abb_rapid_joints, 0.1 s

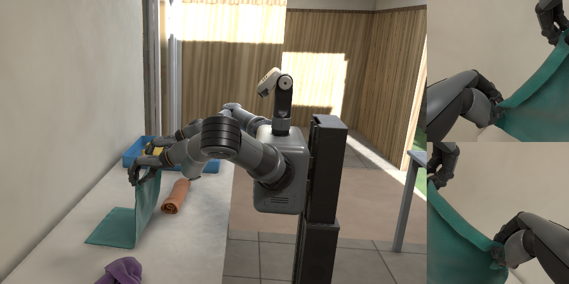R joints 68 78 -69 144 25 -71 84, 532 -96 1075, 42 0 -91, 89 19 41, 0, tips 19 44 122, 25 59 126, 6 57 124, -13 51 121. L joints 128 78 -132 144 23 -55 110, 529 98 1073, 41 0 -91, -90 17 -40, 1, tips 16 -43 121, 25 -59 125, 6 -61 125, -13 -53 121. Torso joints 627. Base. Camera 153 1264 1605, 10 -95 -30, -99 -11 3
T_ROB_R: MoveAbsJ [68.1,78.3,-69.5,143.6,25.4,-71.0,83.6], vmax, fine, tool0;
T_ROB_R: g_MoveTo 0.0;
T_ROB_R: Set_thumb [18.6,44.0,121.5];
T_ROB_R: Set_index [24.6,59.3,125.6];
T_ROB_R: Set_middle [5.6,57.3,124.5];
T_ROB_R: Set_ring [-12.9,50.6,121.2];
T_ROB_L: MoveAbsJ [127.8,78.4,-132.0,143.7,23.4,-55.3,109.7], vmax, fine, tool0;
T_ROB_L: g_MoveTo 0.5;
T_ROB_L: Set_thumb [15.6,-43.1,121.2];
T_ROB_L: Set_index [24.6,-59.0,124.7];
T_ROB_L: Set_middle [5.6,-61.3,125.4];
T_ROB_L: Set_ring [-13.1,-52.8,120.9];
Set_torso [627.0];
Set_base [0.0,0.0,0.0];

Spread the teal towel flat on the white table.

T_ROB_R: MoveAbsJ [54.1,72.4,-55.7,143.5,23.6,-76.7,76.7], vmax, fine, tool0;
T_ROB_R: Set_thumb [21.1,70.1,107.3];
T_ROB_R: Set_index [22.5,35.9,115.3];
T_ROB_R: Set_middle [5.6,47.6,119.9];
T_ROB_R: Set_ring [-13.0,51.0,121.2];
T_ROB_L: MoveAbsJ [139.0,74.9,-144.5,143.8,20.8,-51.1,116.7], vmax, fine, tool0;
T_ROB_L: g_MoveTo 0.2;
T_ROB_L: Set_thumb [20.8,-69.1,107.7];
T_ROB_L: Set_index [22.6,-39.0,116.1];
T_ROB_L: Set_middle [5.6,-48.4,119.5];
T_ROB_L: Set_ring [-13.2,-52.7,120.9];
